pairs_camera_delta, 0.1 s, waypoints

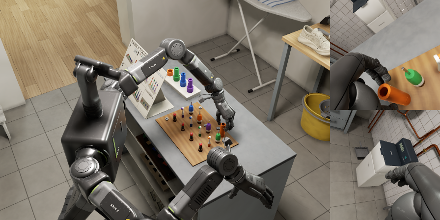R 277 287 1164, 3 73 68, 99 5 -10, 96, tips 15 -12 123, 21 106 124, 4 106 125, -13 107 122, -28 104 102. L 301 81 1829, 3 73 68, -62 -52 58, 39, tips 15 -20 125, 24 -73 125, 6 -74 125, -10 -40 66, -21 -39 59. Base. Camera 1398, -3 -73 -68

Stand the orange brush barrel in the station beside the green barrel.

R: position x=-1 y=-1 z=+0 rotation rx=+0.2 ry=-0.1 rz=+0.1 | L: position x=+0 y=+5 z=+5 rotation rx=+0.0 ry=+0.0 rz=-0.1 grip=-15 thumb thumb_x=+0 thumb_y=-8 thumb_z=+0 index index_x=+0 index_y=+7 index_z=+0 middle middle_x=+0 middle_y=+8 middle_z=+0 ring ring_x=+0 ring_y=+0 ring_z=+0 little little_x=+0 little_y=-1 little_z=-1 | base forward=+0 left=+0 turn_left=-0.1
